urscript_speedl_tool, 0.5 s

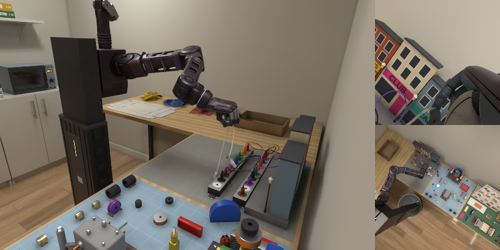R 158 254 687, 43 90 -4, 86 -42 -28, 0, tips 15 32 90, 17 42 91, 6 38 53, -8 36 47, -18 35 43. Base. Camera 490, 1 35 94, 100 -3 0

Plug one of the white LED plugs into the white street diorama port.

speedl(in_tool([0.009, -0.011, -0.009, -0.01, -0.02, 0.00]), a=5)
rq_move(255)
set_thumb([0.000, 0.000, 0.000])
set_index([0.000, 0.000, 0.000])
set_middle([0.000, 0.000, 0.000])
set_ring([0.000, 0.000, 0.000])
set_little([0.000, 0.000, 0.000])
set_base([0.000, 0.000, 0.000])
